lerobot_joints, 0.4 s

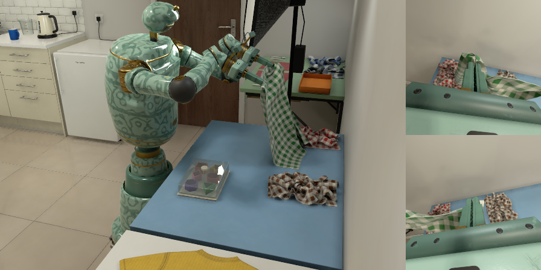R joints 103 38 -81 125 72 -115 121, 567 -139 1167, 91 -5 -41, -6 -100 0, 2. L joints 70 16 -42 120 56 -127 91, 582 94 1171, 92 -6 -39, -6 -100 1, 2. Torso joints 302. Base. Camera 737 -1626 1638, -24 87 -43, 97 25 -2
{"right_j1.pos": 103.5, "right_j2.pos": 38.1, "right_j3.pos": -80.7, "right_j4.pos": 124.7, "right_j5.pos": 72.1, "right_j6.pos": -115.3, "right_j7.pos": 121.2, "right_grip.pos": 2, "left_j1.pos": 69.6, "left_j2.pos": 16.3, "left_j3.pos": -42.4, "left_j4.pos": 119.8, "left_j5.pos": 55.5, "left_j6.pos": -127.1, "left_j7.pos": 90.9, "left_grip.pos": 2, "t1.pos": 301.7, "forward.pos": 0.0, "left.pos": 0.0, "turn_left.pos": 0.0}

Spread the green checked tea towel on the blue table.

{"right_j1.pos": 107.6, "right_j2.pos": 37.9, "right_j3.pos": -77.9, "right_j4.pos": 125.6, "right_j5.pos": 72.6, "right_j6.pos": -118.2, "right_j7.pos": 121.0, "right_grip.pos": 0, "left_j1.pos": 74.2, "left_j2.pos": 15.3, "left_j3.pos": -40.4, "left_j4.pos": 121.1, "left_j5.pos": 54.9, "left_j6.pos": -128.3, "left_j7.pos": 90.1, "left_grip.pos": 0, "t1.pos": 301.2, "forward.pos": 0.0, "left.pos": 0.1, "turn_left.pos": 0.0}
